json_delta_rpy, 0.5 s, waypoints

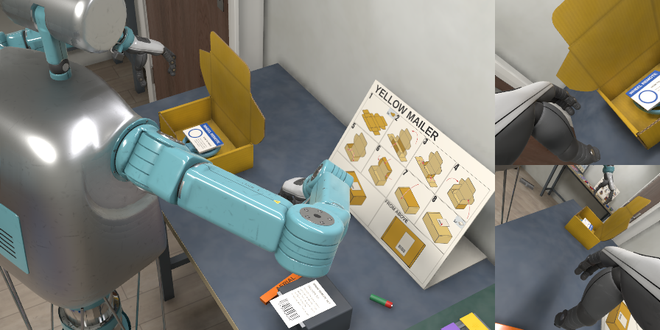R 359 -336 114, 3 0 -100, 43 90 1, 72, tips 15 3 124, 21 90 126, 4 90 126. L 526 256 154, 7 -10 -99, -92 37 -11, 71, tips 15 -4 124, 22 -90 126, 4 -89 125. Base. Camera -536 -921 1214, 58 47 -66, 63 -78 0

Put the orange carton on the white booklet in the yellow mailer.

{"right": {"position": {"x": -18.2, "y": -56.1, "z": 1.1}, "rotation": {"roll": -0.1, "pitch": 0.1, "yaw": 15.7}, "thumb": {"thumb_x": 0.1, "thumb_y": -0.3, "thumb_z": 0.0}, "index": {"index_x": 0.0, "index_y": 0.3, "index_z": 0.0}, "middle": {"middle_x": 0.0, "middle_y": 0.2, "middle_z": 0.0}}, "left": {"position": {"x": 0.1, "y": 0.0, "z": 0.0}, "thumb": {"thumb_x": 0.1, "thumb_y": 0.0, "thumb_z": 0.0}, "index": {"index_x": 0.5, "index_y": -0.7, "index_z": 0.0}, "middle": {"middle_x": -0.1, "middle_y": 0.5, "middle_z": 0.1}}, "base": {"forward": 0.0, "left": 0.1, "turn_left": 0.0}}
